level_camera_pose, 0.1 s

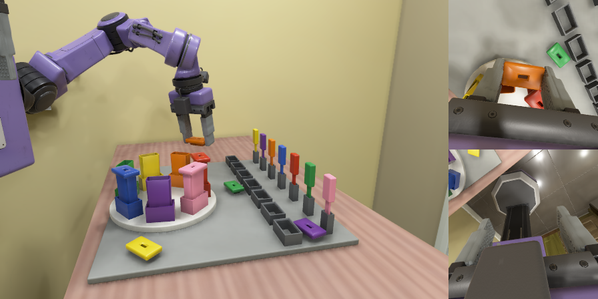R -272 -3 297, 0 100 0, -14 0 -99, 94. L -65 162 682, 12 98 18, 86 -1 -50, 54. Base. Camera 1174, 0 27 96, 100 1 0
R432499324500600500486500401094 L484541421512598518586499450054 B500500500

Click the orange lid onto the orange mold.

L474541416507598520595500467043
